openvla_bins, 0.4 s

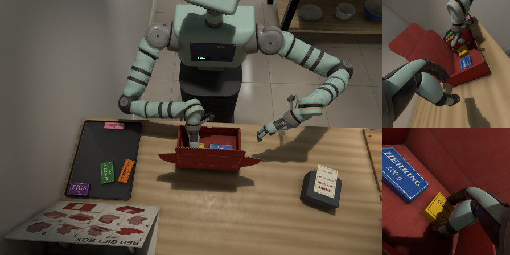R 20 96 1115, 3 44 90, -6 90 -43, 50, tips 12 11 105, 17 75 107, 3 73 105. L 292 31 989, -10 48 87, 92 -28 26, 40, tips 13 -13 105, 18 -65 105, 4 -66 105. Base. Camera 1924, -3 -44 -90

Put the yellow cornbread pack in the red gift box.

128 127 126 128 128 128 163 129 114 130 128 131 128 128 140 130 128 128 128 128 128 128 127 128 128 128 128 128 128 128 128 128 128 128 128
